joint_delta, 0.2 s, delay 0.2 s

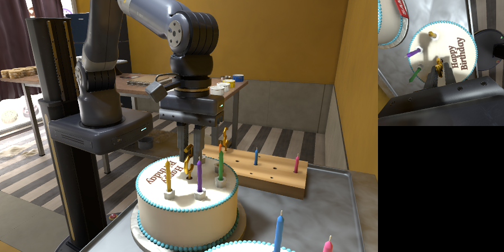R joints 20 47 63 -4 69 -116, 577 -205 147, 0 -6 -100, -99 -12 1, 18. Torso joints 526. Base. Camera 825 -585 378, -52 78 -35, 84 54 -2

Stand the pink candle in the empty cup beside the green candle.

R500477472501551496506
